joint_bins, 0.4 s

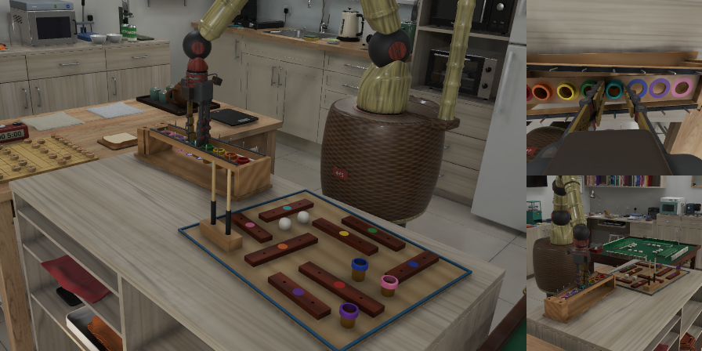R joints 31 23 34 86 -2 37 -39, 532 -308 113, 0 -2 -100, 17 -99 2, 39. Torso joints 266. Base. Camera 1350 944 607, -61 -70 -38, -76 64 5

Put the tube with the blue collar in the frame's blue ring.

127 121 125 131 128 135 129 75 128 128 128 128
